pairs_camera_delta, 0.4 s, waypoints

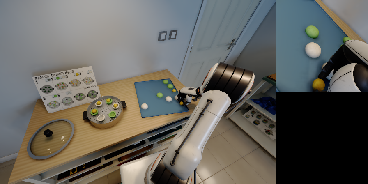R 374 90 935, 0 71 70, -50 -61 62, 11, tips 21 43 176, 22 90 178, 9 61 102, -14 57 90, -30 56 82. Base. Camera 749, 0 -72 -70

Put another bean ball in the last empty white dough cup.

position x=-1 y=-12 z=-12 rotation rx=-0.4 ry=+0.4 rz=+0.3 grip=-11 thumb thumb_x=+1 thumb_y=+7 thumb_z=-1 index index_x=+0 index_y=-5 index_z=-1 middle middle_x=+0 middle_y=+0 middle_z=-7 ring ring_x=+0 ring_y=+1 ring_z=-6 little little_x=+1 little_y=+2 little_z=-5 | base forward=+0 left=+0 turn_left=+0.0
